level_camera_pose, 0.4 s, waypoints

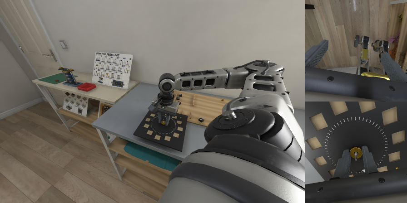R 55 369 361, 0 100 0, -88 0 47, 25. L -425 109 -88, 0 100 0, 66 0 75, 110. Base. Head -49 34. Camera 426, 0 57 82, 100 0 0
R514592340500600500412500547025 L394527228500600500566500575110 B500500500 E500500

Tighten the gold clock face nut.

R514593340500600500472500596000
